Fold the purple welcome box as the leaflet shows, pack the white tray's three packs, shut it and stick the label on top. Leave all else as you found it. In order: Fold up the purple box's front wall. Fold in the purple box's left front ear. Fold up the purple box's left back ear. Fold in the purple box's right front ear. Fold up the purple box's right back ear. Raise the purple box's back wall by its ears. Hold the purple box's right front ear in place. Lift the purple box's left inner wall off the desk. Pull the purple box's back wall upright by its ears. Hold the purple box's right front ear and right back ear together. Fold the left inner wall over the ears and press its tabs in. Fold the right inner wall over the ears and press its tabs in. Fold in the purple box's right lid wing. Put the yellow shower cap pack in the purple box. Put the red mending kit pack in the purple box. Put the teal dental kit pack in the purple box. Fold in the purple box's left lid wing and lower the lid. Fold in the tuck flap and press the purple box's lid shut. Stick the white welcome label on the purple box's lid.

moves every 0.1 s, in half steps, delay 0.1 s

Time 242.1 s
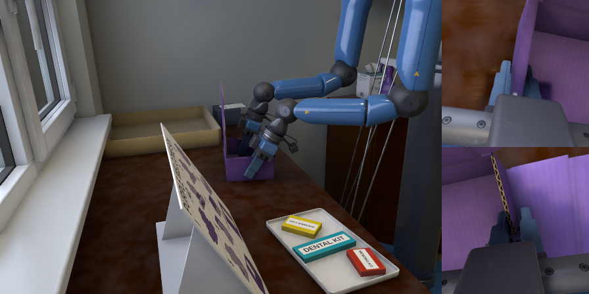C520 R512623570463593500499500600017e609561595 L514621515447585498496500600014e620561491

L494516498
hold
L494514500
L494512500
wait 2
L494516500
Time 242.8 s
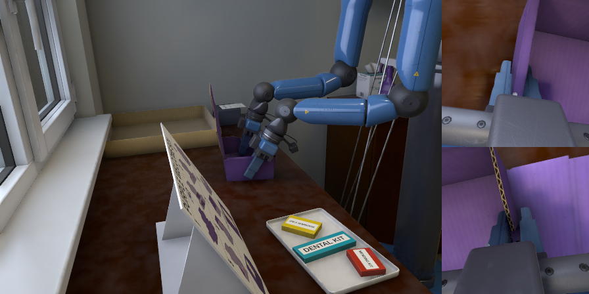C520 R512623570463593500499500600017e609561595 L514621515447585498496500600013e620561491

L494520500
L494524498
L494526498
hold
R496504500500500500500
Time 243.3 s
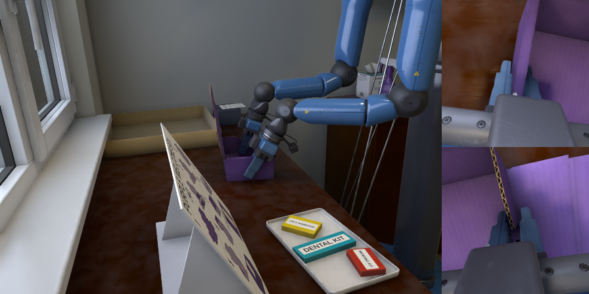C520 R512623570463593500499500600017e609561595 L514621515447585498496500600014e619561491

hold
hold
hold
L494526498500500504510
hold
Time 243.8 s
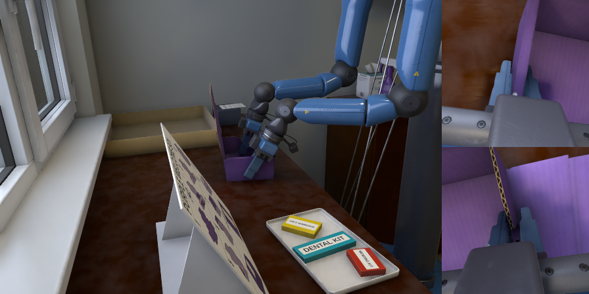C520 R512623570462593500499500600017e609561595 L514622515447585498496500600014e619561491

hold
hold
hold
L494524498500500504491
hold
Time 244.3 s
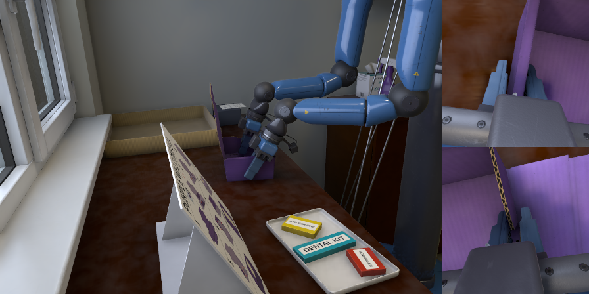C520 R512623570462593500499500600017e609561595 L514622515448585498496499600024e619561491

L494524498498500506500
hold
hold
hold
R494498500
R494492500500498500500
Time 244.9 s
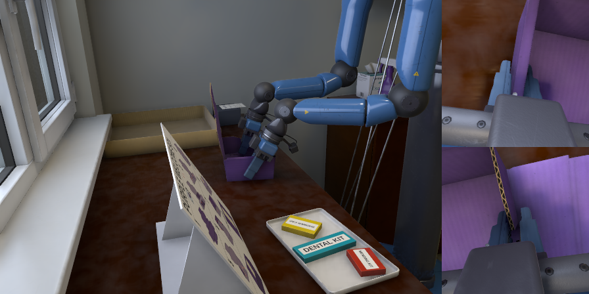C520 R512623570462593500499500600017e609561595 L514622515448585498497500600015e619561491

R494490500500496500500
R494492502
R494496502
hold
hold
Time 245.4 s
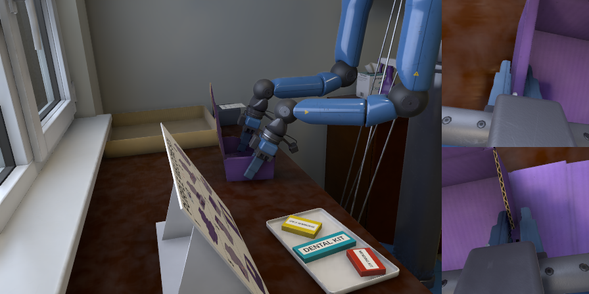C520 R512621571462593499497500600017e609561595 L514622515448585498497500600015e619561491

R496502500500500498490
hold
hold
hold
hold
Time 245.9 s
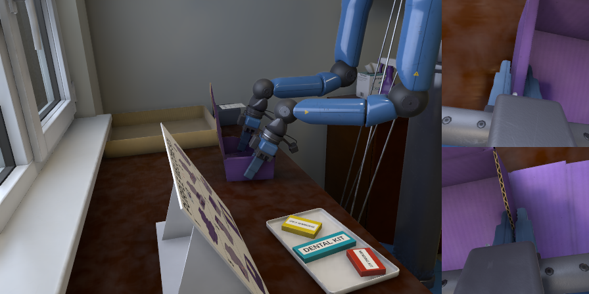C520 R512621571463593499497500600007e609561595 L514622515448585498497500600015e619561491

hold
R496504500500498500497
hold
R496504500500500500500 L494520498
L494514498
R496506500 L494506498
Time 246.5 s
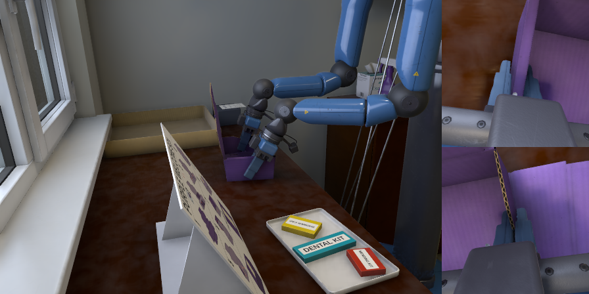C520 R512621571463593499497500600007e609561595 L514622515448585498497500600015e619561491

R496508500 L494500498
R496512500 L494498498
R498516500
R498520500 L496500500
R498524502
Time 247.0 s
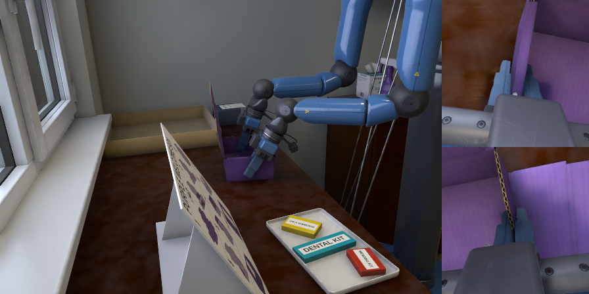C520 R511621570462593499497500600007e609561595 L514621515446584498496500600015e620561491

R498526502
hold
R498524502
hold
hold
R500522502 L496504500500500500519
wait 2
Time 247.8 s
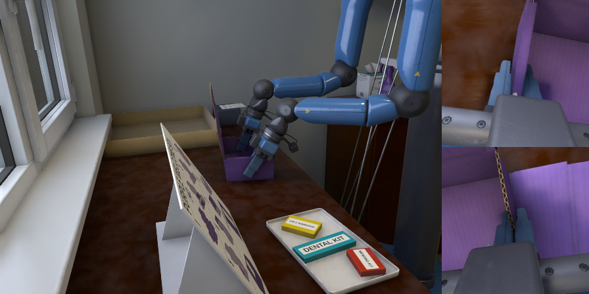C520 R511621570462592499497500600007e609561595 L514621515446584498496500600015e620561491

hold
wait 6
R500518502500500498506
R498512504
R498508504
R498504502
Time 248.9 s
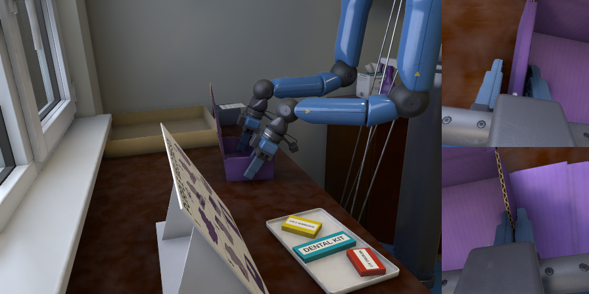C520 R511621570462592499497500600007e609561595 L514621515446584498496500600034e620561491

hold
hold
hold
hold
hold
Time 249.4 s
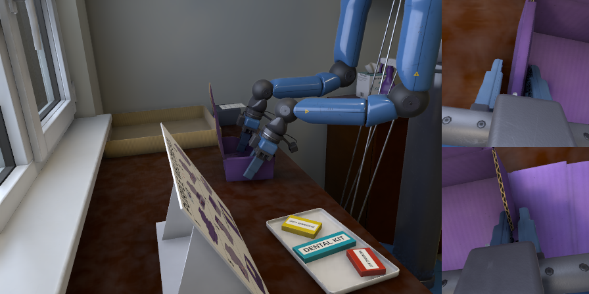C520 R511621571462593499497500600013e609561595 L513621515446584498496500600034e620561491

hold
R500500500
R502498500
hold
hold
hold
R500500500500500500495
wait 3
